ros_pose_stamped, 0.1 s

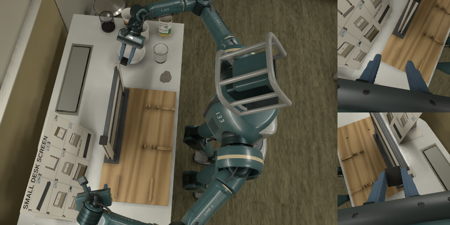R 519 -230 333, 26 60 -75, 96 -25 13, 29. L 544 333 323, 13 -50 -86, -97 -25 0, 50. Base. Camera 317 510 1443, -1 -41 -91, -100 -8 4
right_pose: {position: {x: 0.5192, y: -0.2300, z: 0.3330}, orientation: {x: -0.727, y: -0.591, z: -0.311, w: 0.161}}
right_gripper: {position: 0.0290}
left_pose: {position: {x: 0.5439, y: 0.3327, z: 0.3227}, orientation: {x: 0.762, y: -0.590, z: 0.212, w: 0.165}}
left_gripper: {position: 0.0500}
base: {forward: 0.0000, left: 0.0000, turn_left: 0.000}

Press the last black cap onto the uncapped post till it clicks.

right_pose: {position: {x: 0.5440, y: -0.2365, z: 0.3488}, orientation: {x: -0.666, y: -0.652, z: -0.318, w: 0.174}}
right_gripper: {position: 0.0000}
